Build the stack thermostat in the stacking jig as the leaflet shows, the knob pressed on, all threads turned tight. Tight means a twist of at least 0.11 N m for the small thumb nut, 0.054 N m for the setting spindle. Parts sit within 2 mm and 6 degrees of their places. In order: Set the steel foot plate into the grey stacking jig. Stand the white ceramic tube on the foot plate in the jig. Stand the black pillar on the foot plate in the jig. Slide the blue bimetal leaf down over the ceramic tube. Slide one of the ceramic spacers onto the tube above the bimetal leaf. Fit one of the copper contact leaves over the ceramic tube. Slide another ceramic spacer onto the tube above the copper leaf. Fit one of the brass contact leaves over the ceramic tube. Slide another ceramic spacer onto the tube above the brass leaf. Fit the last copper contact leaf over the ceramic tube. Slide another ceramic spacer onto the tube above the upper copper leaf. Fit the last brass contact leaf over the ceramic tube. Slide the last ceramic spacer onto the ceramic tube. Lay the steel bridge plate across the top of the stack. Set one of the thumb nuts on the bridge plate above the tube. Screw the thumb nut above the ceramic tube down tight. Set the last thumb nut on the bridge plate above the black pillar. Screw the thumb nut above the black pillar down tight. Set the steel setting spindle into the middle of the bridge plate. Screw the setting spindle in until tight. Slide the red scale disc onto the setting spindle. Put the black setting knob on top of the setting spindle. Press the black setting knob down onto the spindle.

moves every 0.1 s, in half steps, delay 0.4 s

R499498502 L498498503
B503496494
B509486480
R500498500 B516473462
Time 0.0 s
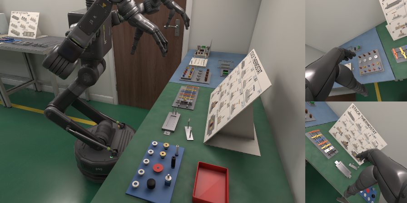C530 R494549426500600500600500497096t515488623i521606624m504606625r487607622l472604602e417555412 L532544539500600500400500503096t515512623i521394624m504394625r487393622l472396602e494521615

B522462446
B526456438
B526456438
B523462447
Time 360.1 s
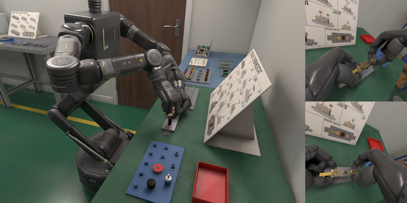C530 R517606407501600501551500414012t515532624i524559625m506560625r490540560l479539555e435557389 L522614421446547430421500561005t515468624i515439625m507456565r490458557l479459552e510582545

R496492502500404500500t501498500i500503500m500502500
R496492502500386500500t500497500i500503500m500503500e402476469
R498494503500382500500i500504500m500503500e409474476
R500496503500384500500t500499500r500500502l500500502
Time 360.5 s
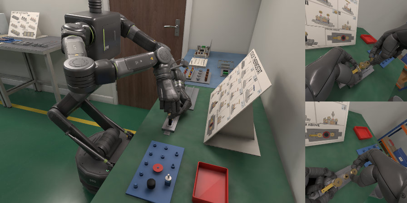C530 R517605407500600500541500409015t514531624i524560625m506562625r490540561l479539555e438558390 L522614421446547430421500561005t516468624i515439625m507456565r490458557l479459552e510582545

R500498503500390500500i500502500m500501500r500500503e444480489
R499500502501398498500m500501500r500501503
R500500500501406498500t501502500i500499500m500499500r500500503l501500503
R502500501501432498500t501505500i500495500m500495500
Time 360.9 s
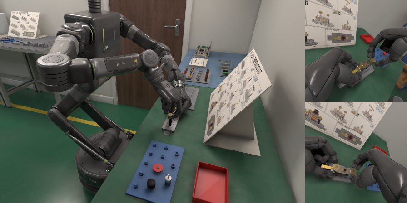C530 R517605407499600500592501461021t514528624i524564625m506565625r490540562l478539556e422553385 L522614421446547430421501561005t515468624i515439625m507456565r490458557l479459552e510582545

R502500501501466498500
Rt500505500i500495500m500495500 Lt500493498i501506498
Rt500499500i500495500m500495500
R498498503500522500500t500501500i499499500m500499500
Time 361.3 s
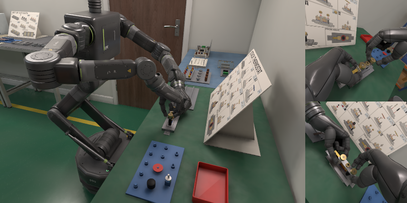C530 R517605407499600500598501520018t515530624i524563625m506564625r490540566l479539559e418552385 L522614421446547430421500561005t515468624i515439625m507456565r490458557l479459552e510582545

R498500503500554500500t501507498i499498499m500498498r500500499l500500499
R498500503500580500500t501510497m500498498r500500497l500500497
R498498503500594500500i499497499
R500498503500602500500t501508498i499495499m499496499r500500497l501500497
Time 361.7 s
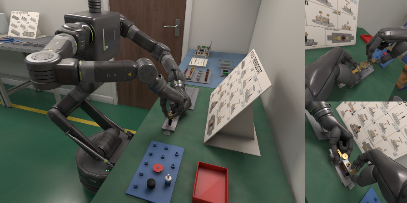C530 R517605407500600500598500521014t515530625i524560626m507559626r490540566l479539560e418552385 L522614421446547430421500561005t515468624i516440625m507456565r490458557l479459552e510582545

R502498504500608500500r500500497
R502498501498614499500r500500497l500500498
R500498503500616500500r500500497l500500498e594516526
R500498503500616500500t501507499i499497499
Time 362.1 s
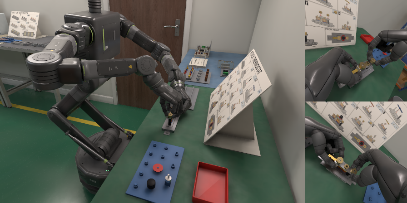C530 R517606407499600500594501465012t515533624i524560626m506560625r490540563l479539557e421553385 L522614421446547430421500561005t515468624i516440625m507456565r490458557l479459552e510582545

R500498503500584500500t501503499i500499499m500499499r500501500
R498498503499542502500t501500500i500501500m500501500r500500502l500500501
Rt501499500i500501500m500501500
Rt501498500i500502500m500502500
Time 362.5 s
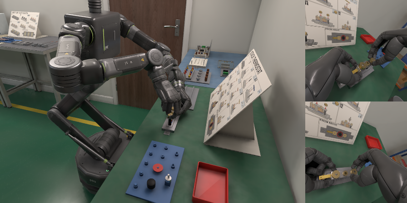C530 R517605407501600501545500411012t514532625i524559626m506559625r491540560l479539554e437557389 L522614421446547430421500561005t515468624i516440625m507456565r490458557l479459552e510582545

R500498503500500500500t500498500i500502500m500502500
R500498503t500496500i500504500m500504500
Rt500498500i500504500m500504500l501500501
Rr500500502l500500502
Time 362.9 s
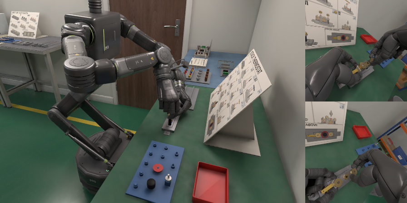C530 R517605407500600500528500404016t514530625i524561626m506561625r491540561l479539555e442558391 L522614421446547430421500561005t515468624i516440625m507456565r490458557l479459552e510582545

Rl500500503
Rr500500502l500500502
Rr499500502l500500502
hold
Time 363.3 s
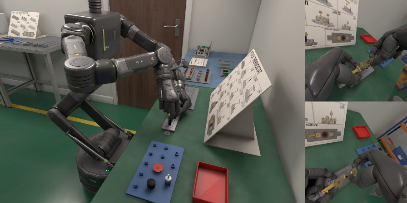C530 R517606407501600500528500404023t514528625i524566626m506566625r491540562l479539556e442558391 L522614421446547430421500561005t515468624i516440625m507456565r490458557l479459552e510582545

Rr500500502
Rr500501501
hold
hold
R499494502500458500500
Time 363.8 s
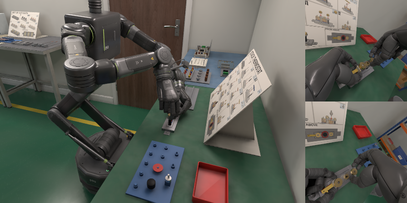C530 R517606407501600500528500404023t514528625i524566626m506566625r490540565l478539559e442558391 L522614421446547430421500561005t515468624i516440625m507456565r490458557l479459552e510582545

R499490502500416500500
R497490500498386499500
R496492502498382499500e404474473
R498496503500384500500e418472480
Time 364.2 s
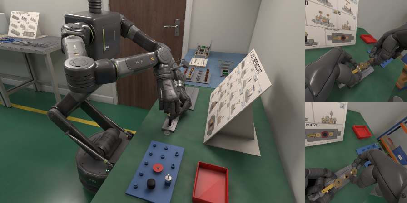C530 R517606407500600500529500404023t514528625i524566626m506566625r490540566l478539559e442558391 L522614421446547430421500561005t515468624i516440625m507456565r490458557l479459552e510582545

R499496504500388500500
R500498503501396498500
R500500500500404497500
R500500500501420496500t501505500i500495500m501496500
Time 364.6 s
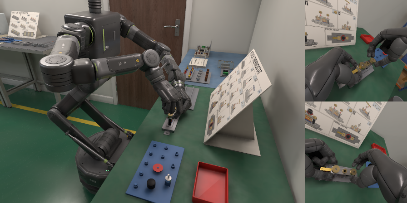C530 R517605407499600500589501454023t514528625i524566626m506566625r490540566l478539559e423553386 L522614421446547430421501561005t515468624i516440625m507456565r490458557l479459552e510582545

R500500500501450498500t501506500i500494500m501495500e500496500
R499500502t500506500i500494500m500495500
Rt500500499i500494500m500495500
R499500504500510500500i500499500m500495500
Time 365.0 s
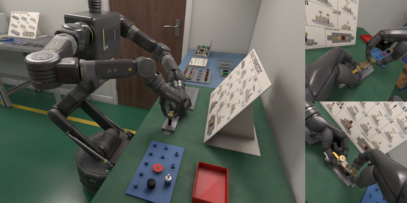C530 R517605407500600500599500515021t515529625i524565626m506565625r490540566l478539559e418552385 L522614421446547430421500561005t515468624i516440625m507456565r490458557l479459552e510582545

R499500502500538500500t500506499i499497499m500499499
R498500503500566500500t501512497i499497498m500499498r500500498l501500498
R498498503498586499500t501509499i499498499r500500497
R500498503498598499500i499497499m499497499r500500497l501500497
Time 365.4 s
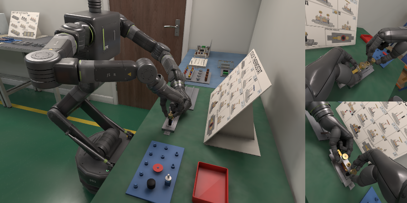C530 R517605407500600500597500523015t515530624i524559626m507559626r490540566l478539559e418551385 L522614421446547430421500561005t515468624i516440625m507456565r490458557l479459552e510582545

R500498503500606500500t502507498i499496499m499495498r500500497
R502498501500610500500t502508498r500500497l500500498
R502498501500616500500r500500497l500500498
R500498503500618500500l500501498
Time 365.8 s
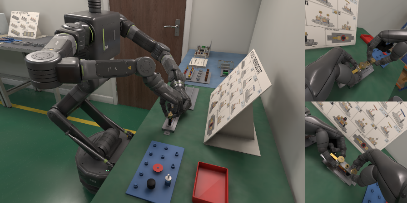C530 R517606407500600500596500473013t514533625i524560626m506562625r490540563l479539557e420552385 L522614421446547430421500561005t515468624i516440625m507456565r490458557l479459552e510582545

R499496502498602499500t501505498i500498499m500498499l500500499e588516532
R499496502497562500500t500501500i500499500m500499500r500500501l500500501
Rt500499500i500501500m500501500
Rt500499500i500502500m500502500
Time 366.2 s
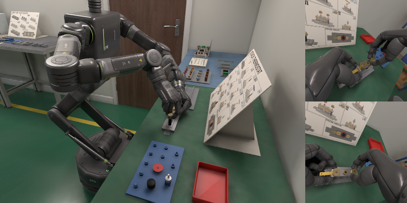C530 R517606407500600501553500415013t514532625i524559626m506561625r490540560l479540554e435557389 L522614421446547430421500561005t515468624i516440625m507456565r490458557l479459552e510582545

R498498503t500498500i500503500m500502500
Rt500498500i500504500m500503500
Rt500497500i500504500
Ri500504500r500500502l500500502
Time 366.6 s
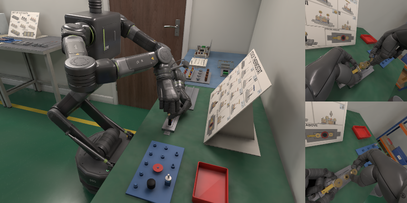C530 R517605407500600499528499404015t514531625i524560626m506562625r490540561l478540555e442558391 L522614421446547430421500562005t515468624i516440625m507456565r490458557l479459552e510582545

Rt501499500m500501500l501499503
Ri500501500r500500502
Rr500500502l500500502
Rr500500502
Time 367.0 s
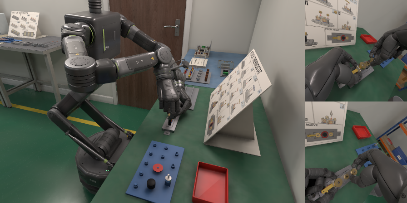C530 R517605407500600499528499404022t514528625i524564625m506565625r490540561l478540555e442558392 L522614421446547430421500561005t515468624i516440625m507456565r490458557l479459552e510582545

Rr500500502l500500502
Rr500500502
hold
R499498502500498500500
R499496502503466500500
R499494502503426500500
R497494500500396500500
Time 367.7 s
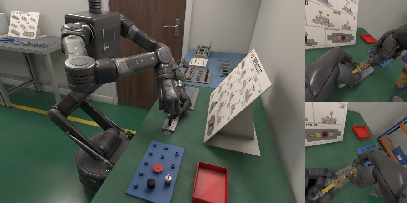C530 R517606407500600500528500404023t515527625i524566625m506566625r490540566l479539560e442558391 L522614421446547430421500561005t515468624i516440625m507456565r490458557l479459552e510582545

R496494502498384499500e402478471
R497496500500384500500
R499494502501386498500
R500496500501394498500e454478492
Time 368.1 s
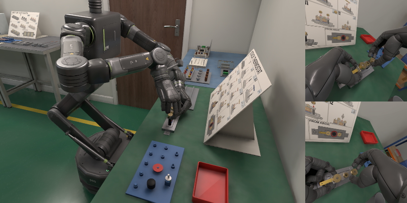C530 R517605407500600501562501422023t515527625i524566625m506566625r490540566l479539560e432556388 L522614421446547430421500561005t515468624i516440625m507456565r490458557l479459552e510582545

R502496501501402496500
R502496501500416497500t500504500i500497500m500497500
R500500503500444497500t500506500i500495500m500495500
R499500502501474498500t500506500i500495500m500495500
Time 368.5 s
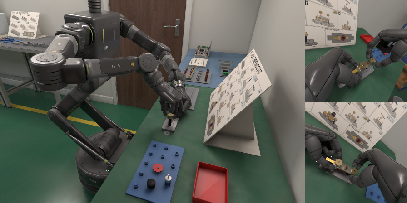C530 R517605407498600500599502484023t515527625i524566625m506566625r490540566l479539560e419552385 L522614421446547430421500561005t515468624i516440625m507456565r490458557l479459552e510582545

Rt500501500i500494500m500495500
R499498502500504500500i500494500m500499500
R499498502500530500500i500494499
R498500503499556502500t500505499i499499499m500498499
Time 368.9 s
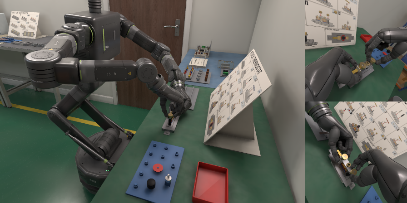C530 R517606407500600500597500524015t515531625i524562626m506562625r490540566l479539560e418551385 L522614421446547430421500561005t515468624i516440625m507456565r490458557l479459552e510582545

R497498500500574500500t501510497i499498499m500495498r500500498l500500498
R499498502500580500500t501514496i499496498m500493497r500500497l501500497
R500496503500580500500t502513496i499494498r500500497
R500496503500580500500r500500497l501501497e540506506 Lt502493499
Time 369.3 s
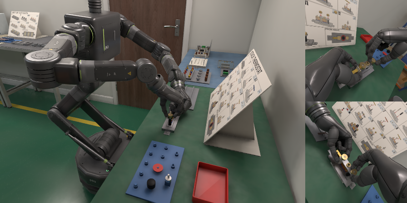C530 R517606407500600501599500513014t515530625i525557626m506561626r490540566l479539560e418551385 L522614421446547430421500561005t515468624i516440625m507456565r490458557l479459552e510582545

R500496503498580499500r500500497
R500496503498576499500t501509498i499496499m500495498r500500498l500500499
R500496503498552499500t500503499i499499499m500498499r500500501l500499501
R499494502500516500500t500499500i500501500m500501500r500500502
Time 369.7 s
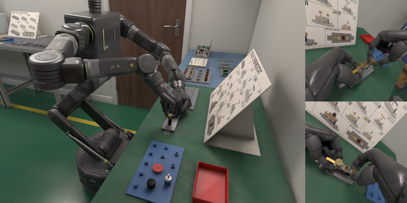C530 R517606407500600501590501457011t515533624i524558625m506560625r490540563l479539557e422553385 L522614421446547430421500561005t515468624i516440625m507456565r490458557l479459552e510582545

R499494502500466500500i500502500m500501500
R499492502500426500500t501499500i500502500m500502500
R499494502500402500500t500498500i500502500m500502500 Lt500492498i501505499
R496496502500396500500t500496500i500506500m500504500r500500501l500500501e450480491
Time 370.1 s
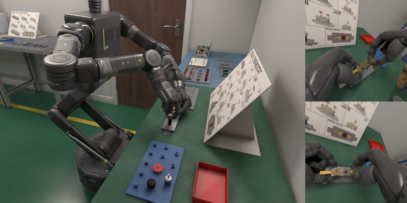C530 R517606407501600500570500429012t514532625i524558625m506561625r491540562l479539556e429554387 L522614421446547430421500561006t516469625i516440625m507456565r490458557l479459552e510582545

R498498503500400500500r500500502l500500502
R499498502500408500500t500498500m500502500
R502498501501428498500t501507500i499495500m500494500r499501502l500500502
R502500501501460498500i499495500m500494500
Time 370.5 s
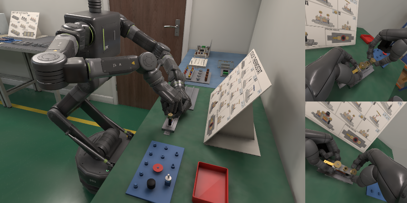C530 R517605407499600500597501476019t514529625i524562625m506564626r491540563l479539557e420552385 L522614421446547430421501561005t516468625i516439625m507456565r490458557l479459552e510582546

R500500503501486498500i500495500m500494500
Rt500500499i500495500m500499499
R498498503500516500500i500495500
R498500503500544500500
